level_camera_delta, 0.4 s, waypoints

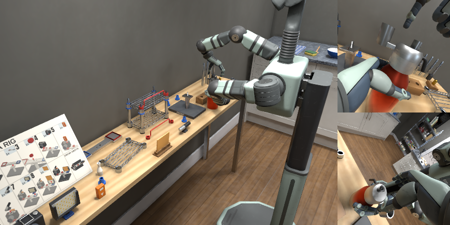R 299 670 1714, -1 100 1, 93 1 -36, 71, tips 12 -3 105, 18 81 106, 3 81 106, -11 81 102. L 301 795 1729, 33 27 91, 94 1 -34, 71, tips 14 3 105, 18 -82 106, 3 -78 107, -11 -80 104. Base. Camera 914, 0 49 87, 100 -1 0

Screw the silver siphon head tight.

R499500502501410499499t500500500i500500500m500500500r500500500 L498501500500500500485t500465500i499514502m501514498r501507500 B500500500
